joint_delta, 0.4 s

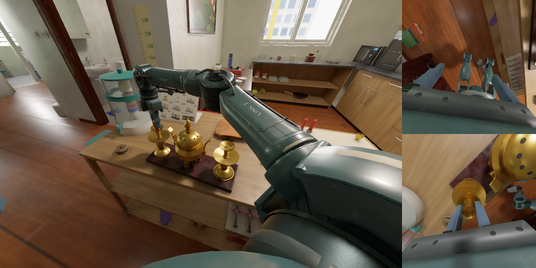R joints 101 16 -107 39 -72 90 110, 634 -203 201, 0 0 -100, -100 -2 0, 29. L joints 108 43 -65 118 -58 114 -95, 314 160 356, 0 0 -100, 0 -100 0, 110. Torso joints 335. Base. Head -37 36. Camera 99 -53 518, 65 -49 -59, -60 -80 0

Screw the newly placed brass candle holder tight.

R498503507507493500388515 L500500500501500500500500 B500500500 E501500
